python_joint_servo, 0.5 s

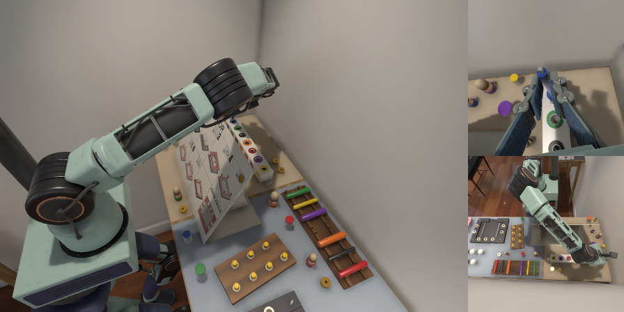R joints 3 64 48 74 3 43 -83, 555 435 132, -12 70 -71, 99 17 0, 13. Torso joints 340. Base. Camera 226 -401 714, 26 67 -70, 93 -37 0
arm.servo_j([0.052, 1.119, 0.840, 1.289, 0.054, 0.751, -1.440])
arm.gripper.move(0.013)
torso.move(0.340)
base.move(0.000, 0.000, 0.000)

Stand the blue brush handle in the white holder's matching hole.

arm.servo_j([0.054, 1.132, 0.839, 1.285, 0.052, 0.749, -1.449])
arm.gripper.move(0.008)
